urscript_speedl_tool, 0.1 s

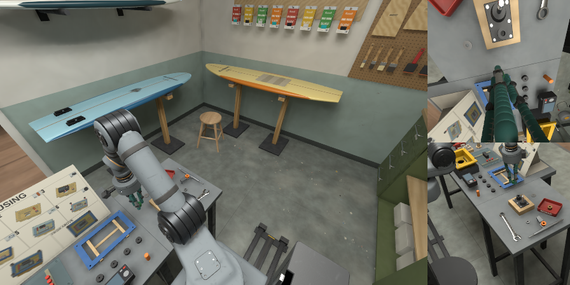R -357 756 473, -1 100 1, 99 1 -11, 22. Base. Camera 853, 0 63 78, 100 0 0

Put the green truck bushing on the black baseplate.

speedl(in_tool([0.137, 0.123, -0.090, 0.00, 0.00, 0.00]), a=5)
rq_move(232)
set_base([0.000, 0.000, 0.00])
